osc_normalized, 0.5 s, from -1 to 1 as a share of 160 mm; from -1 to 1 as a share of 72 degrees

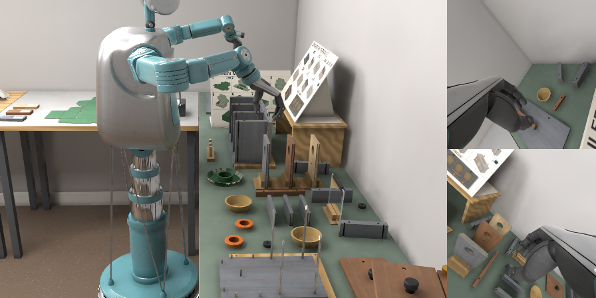R 462 -311 304, 0 0 -100, 100 1 0, 35, tips 15 21 125, 22 72 125, 4 72 125. L 423 698 309, 2 3 -100, -41 -91 -4, 26, tips 16 -26 124, 21 -67 125, 5 -68 125. Base. Camera 247 -1875 788, 4 93 -36, 100 -4 2

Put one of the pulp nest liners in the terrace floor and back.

[0.000, 0.000, 0.000, 0.000, 0.000, 0.000, 0.26, 0.000, 0.000, 0.000, 0.000, 0.000, 0.000, 0.000, 0.000, 0.000, 0.066, -0.046, -0.131, 0.021, -0.010, -0.030, 0.53, -0.005, -0.008, 0.001, 0.000, 0.011, 0.003, -0.001, 0.003, 0.003, 0.000, 0.000, 0.000]
